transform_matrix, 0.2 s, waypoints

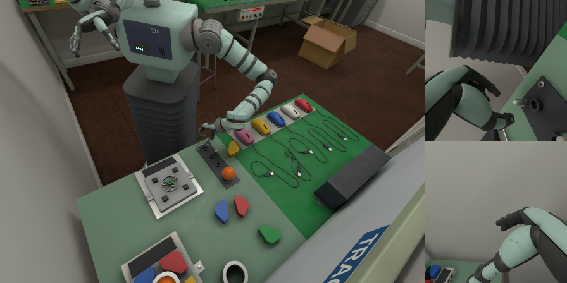R 380 3 460, 68 51 -53, 60 -80 0, 81, tips 13 -10 103, 18 89 104, 3 90 105. L 288 293 62, 38 -26 -89, 56 83 0, 21, tips 13 -16 104, 13 -63 105, 6 -37 62. Base. Camera 829 383 742, -63 -5 -78, -20 98 9
right matrix: 0.421 0.597 0.683 0.380 0.317 -0.802 0.506 0.003 0.850 0.004 -0.527 0.460; gripper: 0.081; thumb: 0.013 -0.010 0.103; index: 0.018 0.089 0.104; middle: 0.003 0.090 0.105
left matrix: -0.738 0.558 0.380 0.288 0.494 0.830 -0.259 0.293 -0.459 -0.003 -0.888 0.062; gripper: 0.021; thumb: 0.013 -0.016 0.104; index: 0.013 -0.063 0.105; middle: 0.006 -0.037 0.062
base: 0.000 0.000 0.000

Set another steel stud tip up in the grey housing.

right matrix: 0.420 0.596 0.684 0.379 0.312 -0.803 0.508 0.004 0.852 0.000 -0.523 0.460
left matrix: -0.739 0.554 0.384 0.288 0.491 0.832 -0.256 0.292 -0.461 -0.001 -0.887 0.047; gripper: 0.013; thumb: 0.013 -0.021 0.104; index: 0.013 -0.057 0.105
